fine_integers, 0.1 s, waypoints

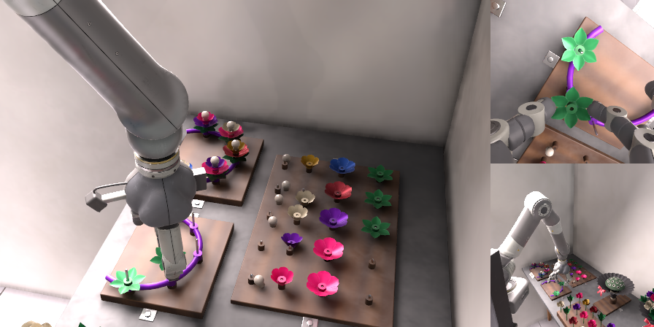R 372 -238 893, 1 3 -100, 27 96 3, 38, tips 0 -32 176, 30 94 176, 0 29 178, -30 95 176. Base. Camera 125 -850 1565, 43 67 -61, 84 -54 0
37173,-23760,89262,4229,31082,543,3784,0,-3245,17555,3034,9422,17622,0,2869,17773,-3034,9485,17564,0,0,0

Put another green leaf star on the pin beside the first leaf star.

37177,-23772,87403,4219,31068,517,2347,0,-2741,17454,3034,9400,17630,0,2051,17565,-3034,9445,17582,0,0,-1
